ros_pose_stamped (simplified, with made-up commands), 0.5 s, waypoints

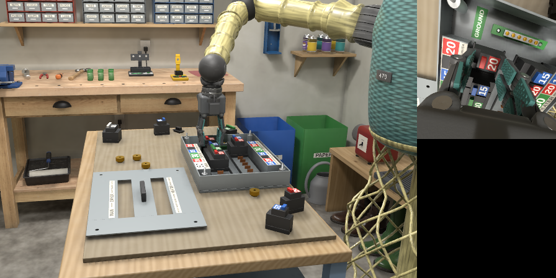R 605 -295 81, 0 -1 -100, -99 12 0, 49. Base. Camera 1054 1020 528, -30 -90 -31, -95 31 2
pose: {position: {x: 0.6055, y: -0.2952, z: 0.0815}, orientation: {x: 0.663, y: -0.748, z: 0.005, w: 0.003}}
gripper: {position: 0.0487}
base: {forward: 0.0000, left: 0.0000, turn_left: 0.000}

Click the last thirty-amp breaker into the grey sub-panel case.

pose: {position: {x: 0.6057, y: -0.2968, z: 0.0962}, orientation: {x: 0.663, y: -0.749, z: -0.001, w: -0.001}}
gripper: {position: 0.0481}
